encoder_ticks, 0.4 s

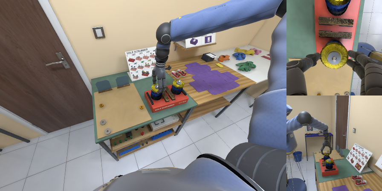R joints 121 43 -123 121 -69 13 -23, 657 -241 949, 0 0 -100, -99 -13 0, 81, tips 0 -54 177, 15 49 178, -15 49 178. Torso joints 637. Head -12 47. Camera 134 -23 1452, 67 -14 -73, -21 -98 0
3421,2537,650,3424,1258,2196,1782,81,0,-54,177,15,49,178,-15,49,178,637,1912,2582

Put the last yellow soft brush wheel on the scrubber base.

3411,2536,649,3423,1263,2186,1783,66,0,-38,175,15,37,177,-15,37,177,637,1912,2582
